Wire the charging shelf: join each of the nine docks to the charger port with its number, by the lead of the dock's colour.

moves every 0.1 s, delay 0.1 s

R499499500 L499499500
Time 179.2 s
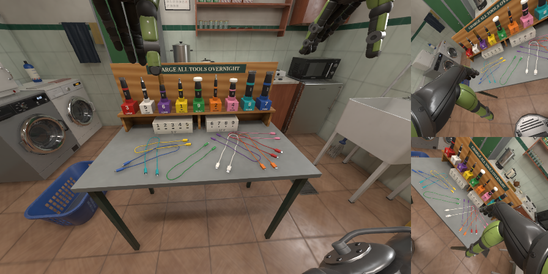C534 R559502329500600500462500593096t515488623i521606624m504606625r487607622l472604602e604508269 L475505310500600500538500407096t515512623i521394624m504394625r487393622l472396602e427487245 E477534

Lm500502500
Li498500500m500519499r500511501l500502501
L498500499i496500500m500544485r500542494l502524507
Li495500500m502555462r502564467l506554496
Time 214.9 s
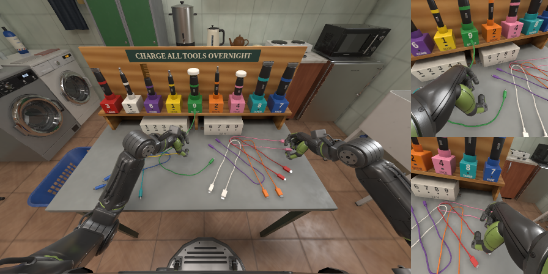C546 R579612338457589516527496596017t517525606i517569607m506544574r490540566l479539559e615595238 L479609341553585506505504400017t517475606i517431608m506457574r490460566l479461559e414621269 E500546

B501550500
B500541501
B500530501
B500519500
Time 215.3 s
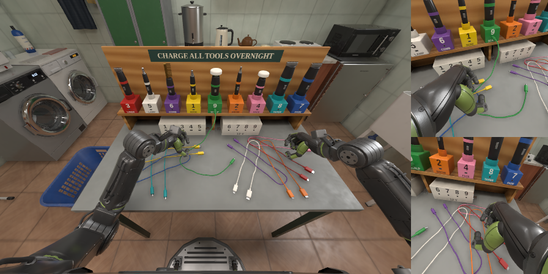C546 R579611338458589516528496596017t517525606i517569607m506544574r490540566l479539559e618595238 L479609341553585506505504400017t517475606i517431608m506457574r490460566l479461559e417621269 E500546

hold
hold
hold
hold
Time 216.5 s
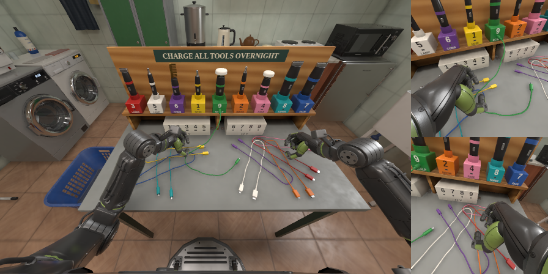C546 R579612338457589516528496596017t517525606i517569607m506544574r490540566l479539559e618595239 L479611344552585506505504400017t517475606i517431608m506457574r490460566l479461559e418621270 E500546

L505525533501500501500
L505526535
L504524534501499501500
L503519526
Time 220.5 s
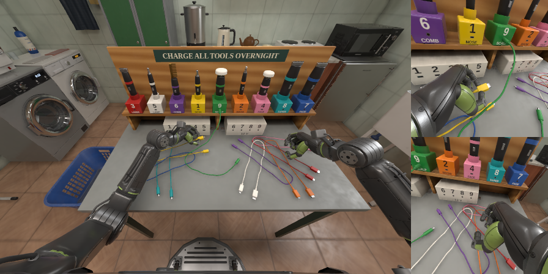C546 R579612338457589516528496596017t517525606i517569607m506544574r490540566l479539559e618595238 L489619364575566503500504400005t520468607i518440609m506456565r490460558l479460553e421619275 E500546

L494473489498511484500t500483489i504519488m500499498l500499498
L494473489498511484500t501480487i505522485r499499499
L494473489498511484500t500483490i504518489m500499498r499499499
L495473489497511485500t500484491m500499499l500499499
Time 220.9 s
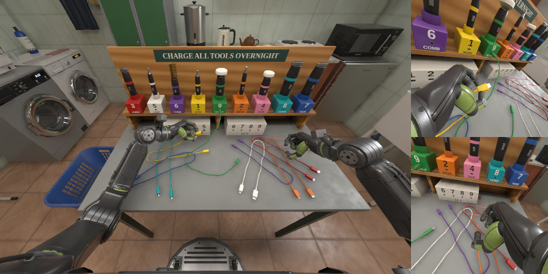C546 R579612338457589516528496596017t517525606i517569607m506544574r490540566l479539559e618595238 L487607359588546487485502401005t520468607i518440609m506455563r490459557l478459551e417617275 E500546

L495473489496510485500r500498499l500499500
L495473489495510485500
L495474489495511485500
L496473489495511485500
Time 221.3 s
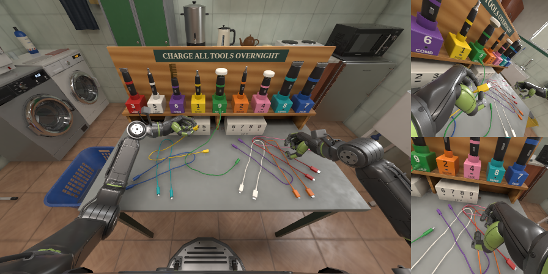C546 R579612338457589516528496596017t517525606i517569607m506544574r490540566l479539559e618595238 L485595354592524471469501405006t520468607i518441609m506455562r490457556l478458551e418616277 E500546

L495471488494510485500
L492467486493510486500
L488463483493508487500
L485459480494505488500
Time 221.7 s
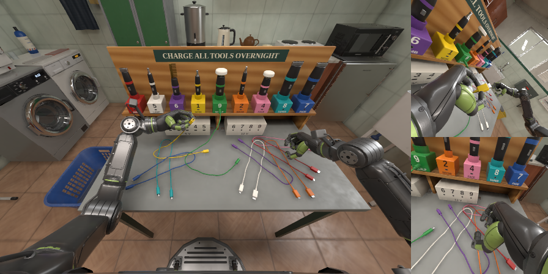C546 R579612338457589516528496596017t517525606i517569607m506544574r490540566l479539559e618595238 L482580347590501457457500410006t520468607i518441609m506455562r490457556l478458551e418615279 E500546

L482458479495503489500
L481458479495502491500
L481458479495501492500t500482489i504518488
L480458480495500492500t500484490i504517489
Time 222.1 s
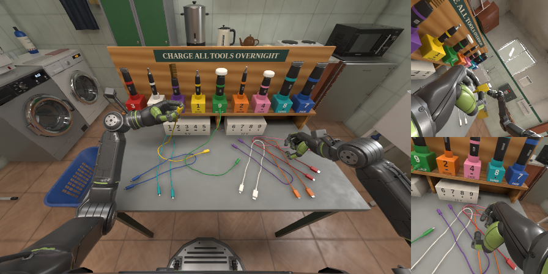C546 R579612338457589516528496596017t517525606i517569607m506544574r490540566l479539559e618595238 L474561338588485455454499411006t520468607i518440609m506455562r490457556l478458551e415615277 E500546

L480458480496500492500
L480458479496500492500t500481488i504520487
L481458479496500492500t501478486i505523484
L482457480496500492500
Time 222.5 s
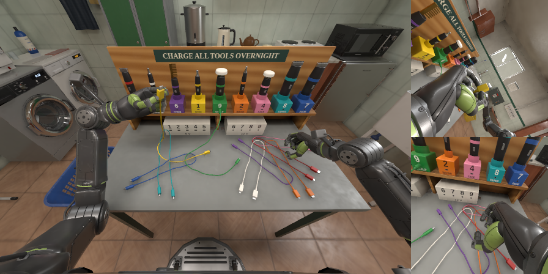C546 R579612338457589516527496596017t517525606i517569607m506544574r490540566l479539559e618595238 L466542329586472456454499411006t520468607i518440609m506455562r490457556l478458551e409613277 E500546

L483456482496500493500t500482490i504519488l500500499
L485454484497501494500t500484491i503517490
L488452487498501495500
L490450490499500497500t500481488i504520487l500500501
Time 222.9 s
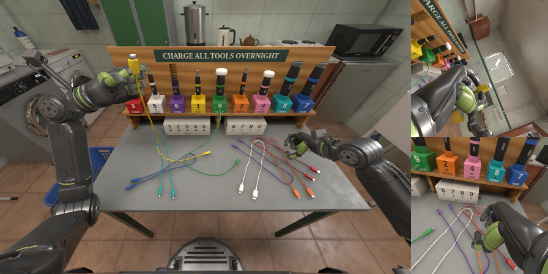C546 R579612338457589516528496596017t517525606i517569607m506544574r490540566l479539559e618595239 L460522323582463458454498411006t520468607i518441609m506455562r490457556l478458550e404606281 E500546

L492450493t501478486i505522484
L494450495499500499500t502475483i506525481
L495449495t502472480i506527478e494463523
L495449495t502470477i507529475
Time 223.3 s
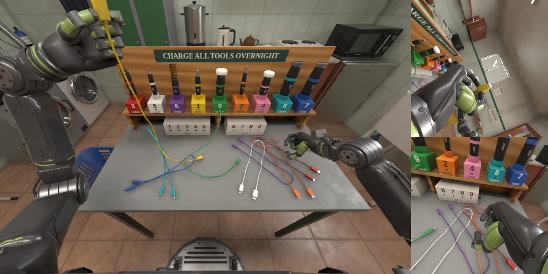C546 R579612338457589516528496596017t517525606i517569607m506544574r490540566l479539559e618595238 L457500320582461458453498412006t520468607i518440609m506455562r490457556l478458551e400590291 E500546

L495449496t503469476i508530474
L495449496
L496451496
L496455496
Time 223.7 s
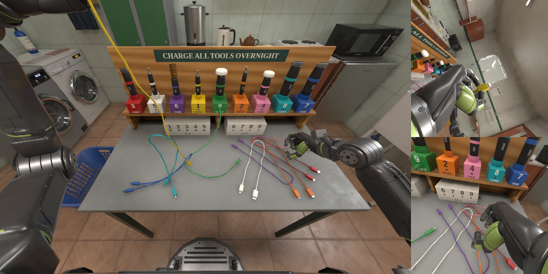C546 R579612338457589516528496596017t517525606i517569607m506544574r490540566l479539559e618595238 L455478319582461458453498412005t520467607i518439609m506455562r490457556l478458551e398571299 E500546

L496465496
L497476497
L498487498
hold
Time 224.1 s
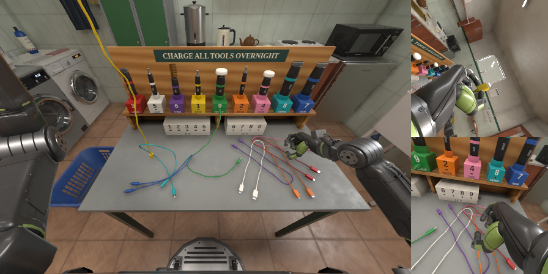C546 R579612338457589516528496596017t517525606i517569607m506544574r490540566l479539559e618595238 L454467318582461458453498411005t520467607i518439609m506455562r490457556l478458551e398560301 E500546

hold
hold
hold
hold
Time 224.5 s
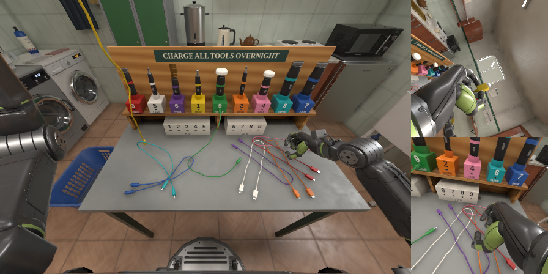C546 R579612338457589516528496596017t517525606i517569607m506544574r490540566l479539559e618595238 L454466318582461458454498411005t520467607i518439609m506455562r490457556l478458551e398560301 E500546

hold
hold
hold
hold
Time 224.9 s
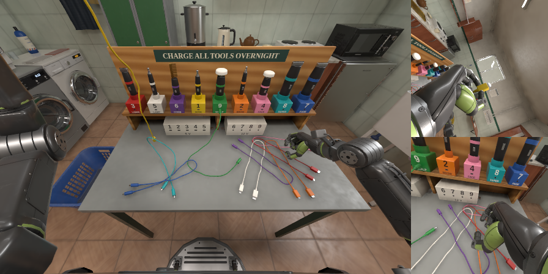C546 R579612338457589516528496596017t517525606i517569607m506544574r490540566l479539559e618595238 L454467318582461458454498411005t520467607i518439609m506455562r490457556l478458551e398560301 E500546

hold
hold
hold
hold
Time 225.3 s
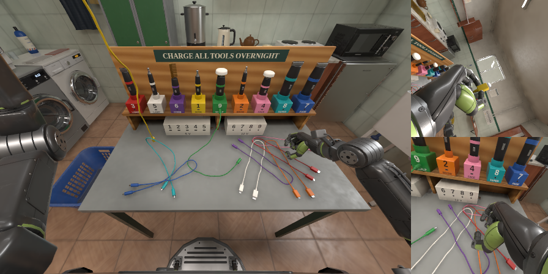C546 R579612338457589516528496596017t517525606i517569607m506544574r490540566l479539559e618595238 L454467318582461458454498411005t520467607i518439609m506455562r490457556l478458551e398560301 E500546

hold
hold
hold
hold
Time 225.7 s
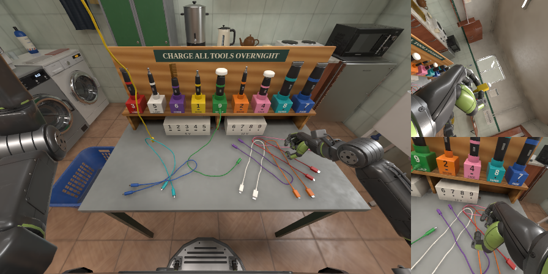C546 R579612338457589516528496596017t517525606i517569607m506544574r490540566l479539559e618595238 L454467318582461458454498411005t520467607i518439609m506455562r490457556l478458551e398560301 E500546

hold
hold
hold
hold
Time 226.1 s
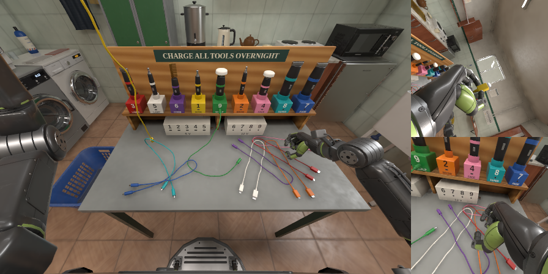C546 R579612338457589516528496596017t517525606i517569607m506544574r490540566l479539559e618595238 L454467318582461458454498411005t520467607i518439609m506455562r490457556l478458551e398560301 E500546

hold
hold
L495499508500498500500
L490498520500496500500
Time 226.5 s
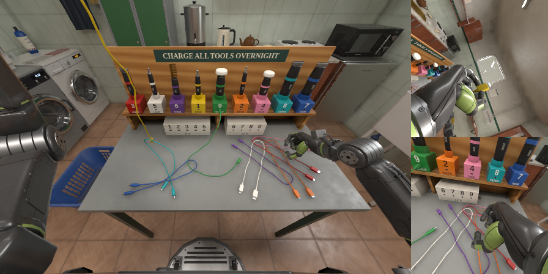C546 R579612338457589516528496596017t517525606i517569607m506544574r490540566l479539559e618595238 L454466320582461459455498411005t520467607i518439609m506455562r490457556l478458551e398560301 E500546

L486497530501494500500
L483497537501493500500t502472478i508530474
L481497540500492500500t501475482i507528478m500500499r500499499l501500499
L481497541500492500500t501479486i506525482m500499498r500499498l500499498
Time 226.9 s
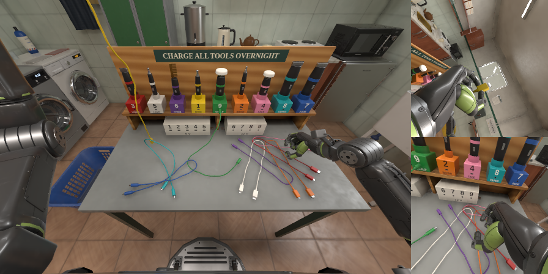C546 R579612338457589516528496596017t517525606i517569607m506544574r490540566l479539559e618595238 L447466336586461467464499407005t520467607i518440609m506455562r490457556l478458551e399557302 E500546

L479496541500491500500t500483489i505521486
L477496540500490500500t500479487i505524483m500499500l501500500
L471498536500488500500t501476483i506526480m500501501r500500501l501501501
L465500530499486500500t502473481i507528478
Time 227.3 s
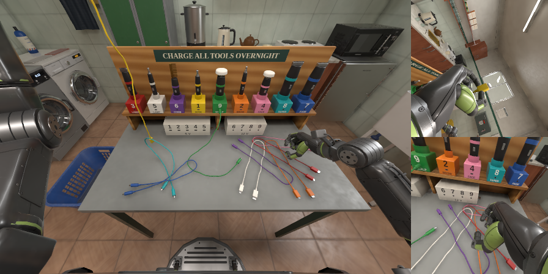C546 R579612338457589516528496596017t517525606i517569607m506544574r490540566l479539559e618595238 L437465355590461480477499403006t520468608i518440609m506454561r490456554l478457550e400549302 E500546

L459502520499483500500t502470478i507529475m500501501
L455503510500481500500t503469477i508530473
L453505504500481500500t502471478i507529474
L453505502500482500500t501474482i506527479m500499499r499500499
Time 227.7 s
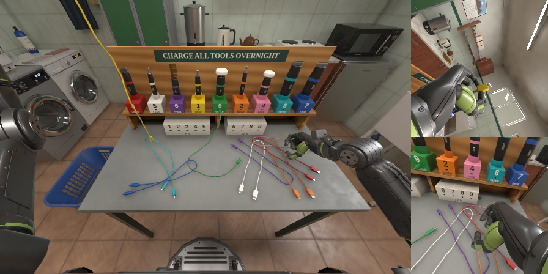C546 R579611338457589516528496596017t517525606i517569607m506544574r490540566l479539559e618595238 L418467362592461505504498400005t520468607i518440609m506455562r490456555l478458550e393550297 E500546

L458504502500483500500t501478486i506524483m500499498r499499498l500499499
L463504502500485499500t500482489i504521486
L471503501500488500500t500485491i504518488m500501500
L480501500500492500500r500500501l500501501
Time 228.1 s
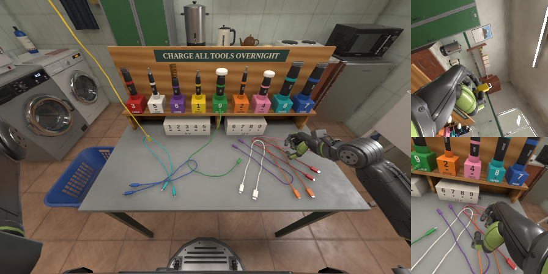C546 R579611338457589516527496596017t517525606i517569607m506544574r490540566l479539559e618595238 L401469365589461525526498404006t520468607i518440609m506454560r489456554l478457549e387552292 E500546

L491499499501496500500
L498499499
Li504518489m500500501r500501500l501500501
hold
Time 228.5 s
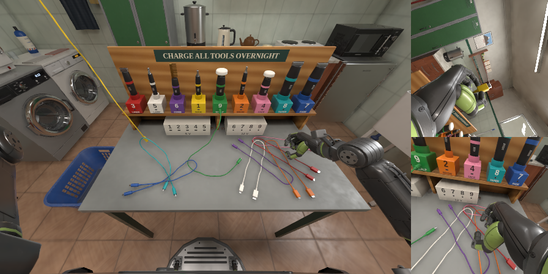C546 R579612338457589516528496596017t517525606i517569607m506544574r490540566l479539559e618595238 L399469365588461528530499405006t520468607i518440609m506455561r490456555l477458550e386552291 E500546

hold
hold
L501498498
hold
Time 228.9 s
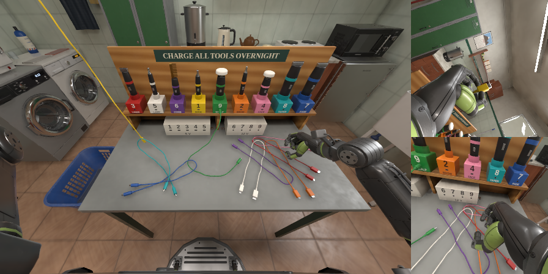C546 R579611338457589516528496596017t517525606i517569607m506544574r490540566l479539559e618595238 L399469365588461528530499405006t520469607i518441609m506455562r490457555l478458551e386552292 E500546

L501498498
hold
hold
hold
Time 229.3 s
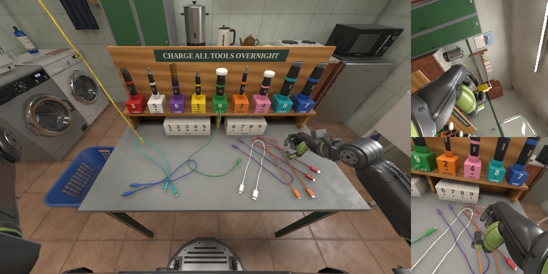C546 R579612338457589516528496596017t517525606i517569607m506544574r490540566l479539559e618595238 L399469365588461528530499405006t520469607i518441609m506455562r490457555l478458551e386552291 E500546

hold
hold
hold
hold
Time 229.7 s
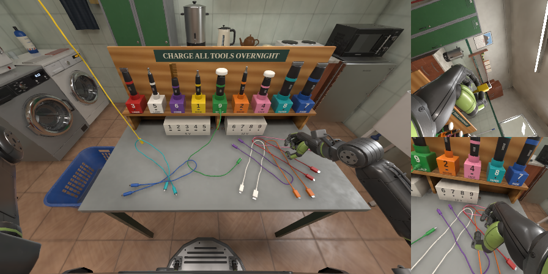C546 R579612338457589516528496596017t517525606i517569607m506544574r490540566l479539559e618595238 L399469365588461528530499405006t520469607i518441609m506455562r490457555l478458551e386552291 E500546

hold
hold
hold
hold
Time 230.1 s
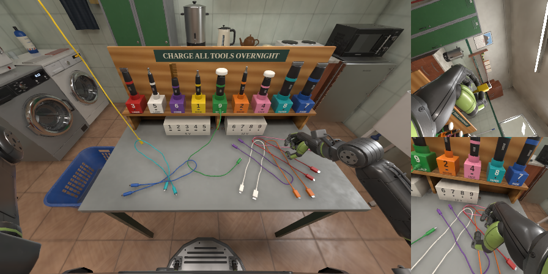C546 R579612338457589516528496596017t517525606i517569607m506544574r490540566l479539559e618595238 L399469365588461528530499405006t520468607i518441609m506455562r490457555l478458551e386552291 E500546

L501500498
L502506498500503500500
L502513499500507500500
L503520499500511500500
L504524496500513500500
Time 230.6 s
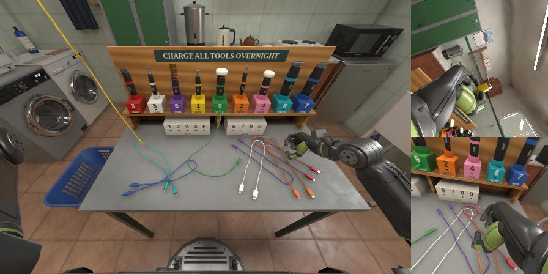C546 R579612338457589516528496596017t517525606i517569607m506544574r490540566l479539559e618595238 L400473365590461522523499403006t520469607i518441609m506455562r490457555l478458551e387555292 E500546

L503525490500512500500e498517496
L503523483500510500500
L503518475500507500500t500482490i504519488m500500501
L502514470500504500500t501479488i505521485
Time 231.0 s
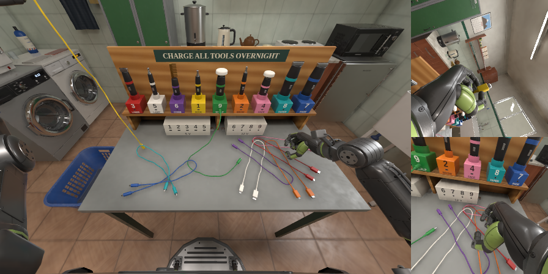C546 R579612338457589516528496596017t517525606i517569607m506544574r490540566l479539559e618595238 L401484359592461507507498400006t520469607i518441609m506455562r490457555l478458551e385564289 E500546

L502514470t501476485i506524482
L502516471t501474482i506526479
L503519473t502471480i507528477
L503521476t503469477i508530474
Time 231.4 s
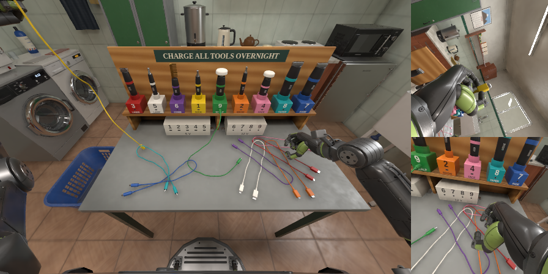C546 R579612338457589516527496596017t517525606i517569607m506544574r490540566l479539559e618595238 L402491346592461505505498400006t520468607i518440609m506455563r490457555l478458551e381576281 E500546

L504523478
L504523480i508530473
L504520484
L503516488
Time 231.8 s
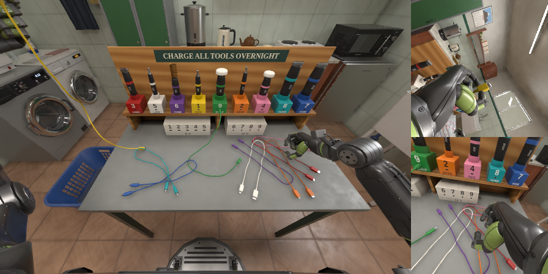C546 R579612338457589516527496596017t517525606i517569607m506544574r490540566l479539559e618595239 L404502338592461505505498400005t520468607i518440609m506455563r490457555l478458551e380587273 E500546

L502508493t502471479i508530475
L501502497t501475482i506527479m500499499r500499499l500500499
Lt501478486i506524483m500499498r500499498l500499498
Lt500482489i505521486
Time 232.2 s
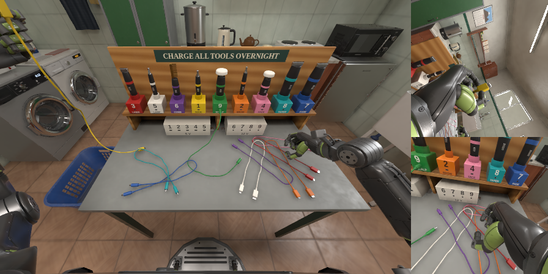C546 R579612338457589516528496596017t517525606i517569607m506544574r490540566l479539559e618595239 L404505336592461505505498400006t520468607i518440609m506454562r490457555l478458550e381589271 E500546

Lt500485491i504518489
Lr500500501l501501501
Lm500501501
L499505499
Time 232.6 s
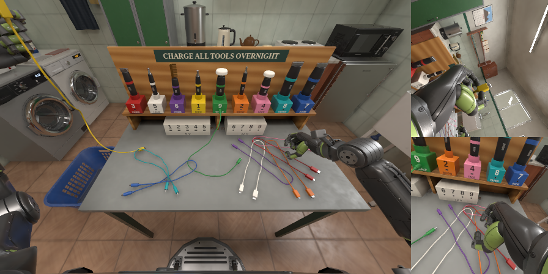C546 R579612338457589516528496596017t517525606i517569607m506544574r490540566l479539559e618595239 L404505336592461505504498400006t520468607i518440609m506454561r490456555l478458550e381589272 E500546

L497515500
L495528501
L494539502
L496546502
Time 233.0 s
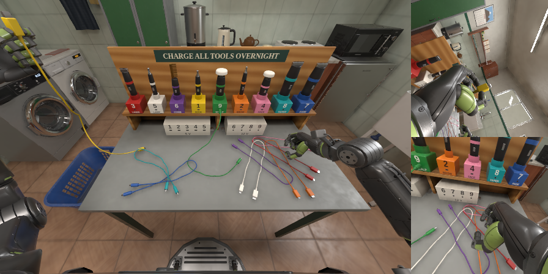C546 R579612338457589516528496596017t517525606i517569607m506544574r490540566l479539559e618595239 L402517336592461505505498400006t520468607i518441609m506455562r490456555l478458550e384597269 E500546

L501549501501501500500
L508549500m500500501r500500501l500500501
L514548498
L520546498500500502500
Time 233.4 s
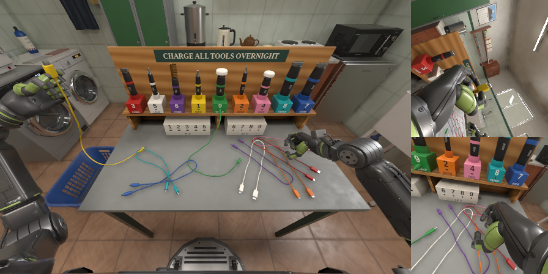C546 R579612338457589516528496596017t517525606i517569607m506544574r490540566l479539559e618595238 L405539337592461504504499400006t520468607i518441609m506455562r490456556l478458551e394610263 E500546

L523543499500500503500
L526542502500500506500
L528540505500500509500
L529538508500500511500
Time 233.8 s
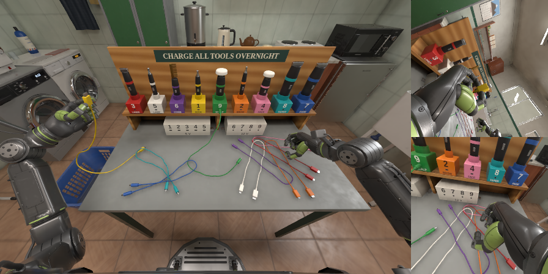C546 R579612338457589516528496596017t517525606i517569607m506544574r490540566l479539559e618595239 L416559338595469504504499400006t520468607i518441609m506455563r490456556l478458551e402619257 E500546

L531536510500500513500
L530534510500497515500
L527531509500493516500t500482490i504519488
R500499499 L522526507499489514500
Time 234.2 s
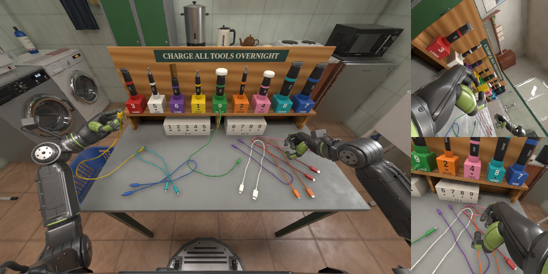C546 R579612338457589516528496596017t517525606i517569607m506544574r490540566l479539559e618595238 L429575343599490509509500400006t520468607i518441609m506455563r490456556l478458551e406622253 E500546

L515519505498485511500
L509514503498483508500t500484491i504517489
L507510502498483507500
L506509501498483507500i504517489
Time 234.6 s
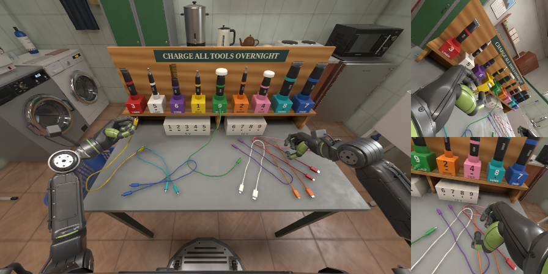C546 R579612338457589516528496596017t517525606i517569607m506544574r490540566l479539559e618595239 L434583346594504533533500406006t520469607i518441609m506455563r490456556l478458551e410625245 E500546

L506509502498482507500e520510488
L507510502497482507500e528511492
L507510502496482507500e529510495
L507510503496482506500e524507495
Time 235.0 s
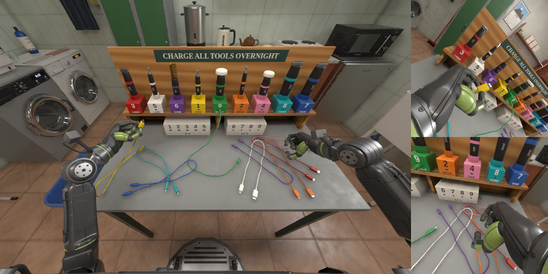C546 R579612338457589516528496596017t517525606i517569607m506544574r490540566l479539559e618595239 L437588348581515556557501418006t520469607i518441609m506455563r490456556l478458551e420630241 E500546

L507510503496483506500e520505496
L506510503495483506500e520504498
L506510503495482505500e522504501
L506510503495482505500e524503503
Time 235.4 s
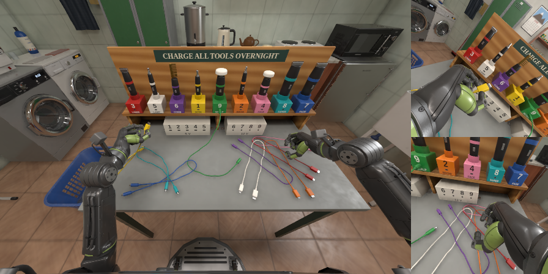C546 R579611338457589516528496596017t517525606i517569607m506544574r490540566l479539559e618595239 L440593350562525574576501436006t520469607i518441609m506455563r490456556l478458551e430632240 E500546

L507510504494482505500e524502506
L507509504494482505500e522500509
L506510504493482504500t500482490i504519488e519500512
L506511505492483504500t500484491i504517489e514499516
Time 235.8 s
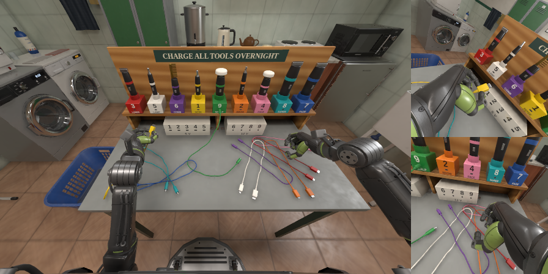C546 R579612338457589516528496596017t517525606i517569607m506544574r490540566l479539559e618595239 L442598352538536585591502458006t520469607i518441609m506455563r490456556l478458551e439632244 E500546

L506511505491484504500e508497520
L506512505489485504500e503495525
L505513505487487504500e499494530
L505514505485490504500t500482490i504519488e495492532
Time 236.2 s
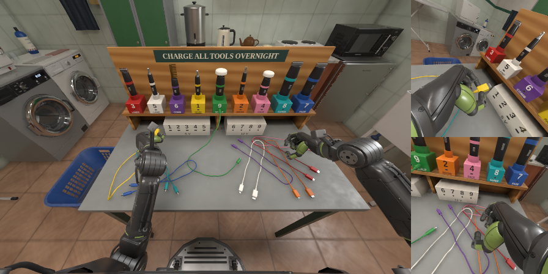C546 R579612338457589516528496596017t517525606i517569607m506544574r490540566l479539559e618595239 L444604355517552584598502479006t520469607i518441609m506455563r490456556l478458551e441630254 E500546

L505515504483491504500e493489534
L504515504483492503500t501479487i505521485e499488532
L503515505482493503500t501476485i505524482e509489527
L504517507482494502500e516489524
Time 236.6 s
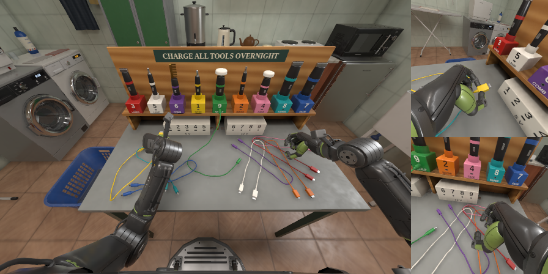C546 R579612338457589516528496596017t517525606i517569607m506544574r490540566l479539559e618595238 L446612356503572569600504491006t520468607i518441609m506455563r490456556l478458551e441626267 E500546

L504520511483494501500t500481488i504520486m500500499r500500499l500500499e514488524
L503523516486494501500t500484491i503517489e505487525
L501525522490496500500t500482490i503519488l501500500e501487522
L499524523494498500500t501479488i504521485e503490515
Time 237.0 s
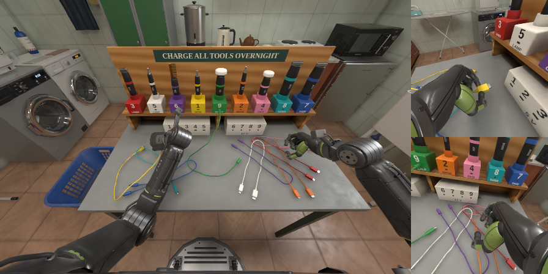C546 R578612338457589516528496596017t517525606i517569607m506544574r490540566l479539559e618595238 L447623363497585553600504499006t520468607i519441609m506455562r490457555l478458550e444620277 E500546

L500518519t501476485i504524482m500500501e504493509
L500511512t502473482i505526479
L499504504500500499500t503471479i507528476
Lt502474483i506525480m500500499
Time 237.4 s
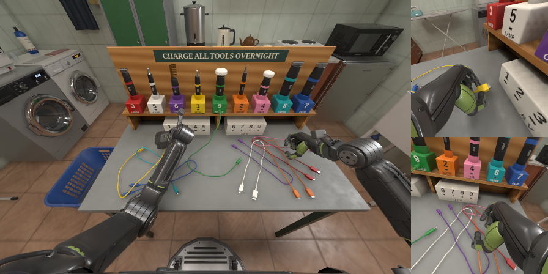C546 R579612338457589516528496596017t517525606i517569607m506544574r490540566l479539559e618595238 L447629369497586551600504500006t520468607i518440609m506455563r490457555l478458551e445618280 E500546

Lt501478486i505522484m500499498r499499499l500499499
Lt500482490i504519488
Lt500484491i504517489
Lm500500501l500501500
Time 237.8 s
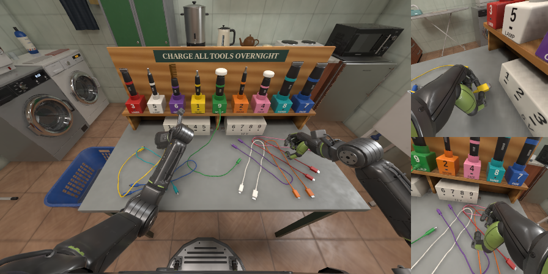C546 R579612338457589516528496596017t517525606i517569607m506544574r490540566l479539559e618595238 L447629369497586550600504500006t520469608i518441609m506454561r489456555l478457550e445618280 E500546

L499499500m500501501r500501501l500501501
L498499500
hold
hold
